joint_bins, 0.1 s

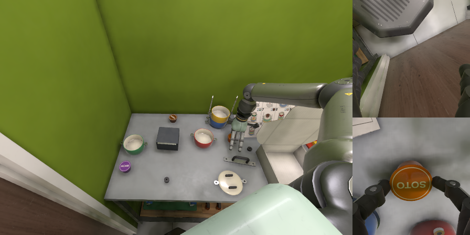R joints 90 70 -121 81 -61 6 -43, 451 -548 859, -3 2 -100, -82 58 4, 53, tips 0 -36 145, 23 95 135, 0 35 147, -23 93 137. L joints -42 4 -8 126 0 -97 -46, 163 196 755, -22 0 -98, -56 82 12, 126, tips 0 76 145, 23 -74 147, 0 -74 147, -23 -74 147. Torso joints 814. Base. Head -24 46. Camera 126 -35 1542, 63 -28 -72, -41 -91 0

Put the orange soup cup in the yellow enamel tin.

128 128 128 128 128 128 128 78 128 128 128 128 127 128 128 128 128 128 126 130 128 128 128 128 128 128 128 255 128 128 128 128 128 128 128 128 128 128 128 128 128 128 128 128 128 128
